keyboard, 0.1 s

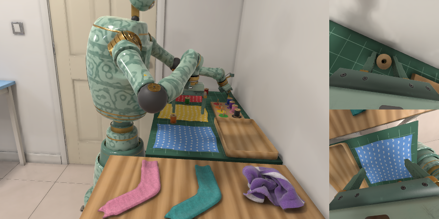R 114 358 932, 1 100 0, -100 1 4, 110. L 488 499 1584, 56 82 10, 17 1 -99, 44. Base. Camera 521, 1 36 93, 100 -4 0

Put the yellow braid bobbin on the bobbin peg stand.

L> a1 x3
